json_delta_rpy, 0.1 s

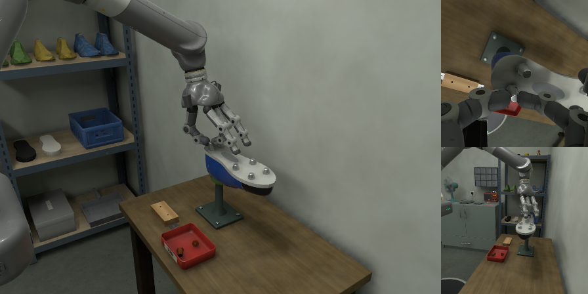R 652 112 234, 9 -23 -97, 36 -90 25, 7, tips 0 -17 158, 30 95 176, 0 13 160, -30 96 176. Camera 128 -648 644, 54 73 -41, 81 -59 0

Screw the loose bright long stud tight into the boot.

{"arm": {"rotation": {"roll": -0.2, "pitch": 0.2, "yaw": -13.0}, "grip": 0.00}}
